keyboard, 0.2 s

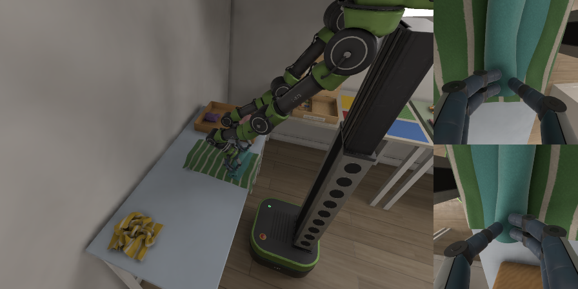R 178 910 994, 22 97 -9, -91 24 35, 7, tips 0 -12 145, 12 12 147, -12 12 147. L 99 910 826, 22 97 -9, 91 -24 -35, 9, tips 0 11 145, 12 -14 146, -12 -14 146. Base. Camera 1760, 0 66 75, 100 0 0

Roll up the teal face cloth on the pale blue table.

R> a2 f1 x7 thumb 0 1 1 index 0 -1 0 middle 0 -1 0 L> a1 f1 x4 index 0 2 0 middle 0 2 0
